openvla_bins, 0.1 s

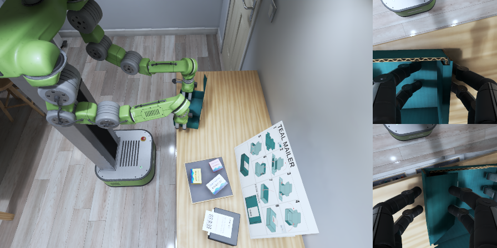R -17 -20 1133, 6 25 97, 18 -96 23, 45, tips 18 -30 147, 18 31 147, -18 31 146, -18 -30 147. L 13 -166 1259, 2 48 88, 22 -86 46, 44, tips 18 30 147, 18 -30 147, -18 -30 147, -18 30 147. Base. Camera 1867, -1 -51 -86

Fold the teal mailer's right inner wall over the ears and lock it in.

127 128 130 128 128 128 89 128 128 128 128 128 128 128 128 128 128 128 128 128 128 128 128 128 128 109 128 128 128 128 128 128 128 128 128 128 128 128 128 128 128
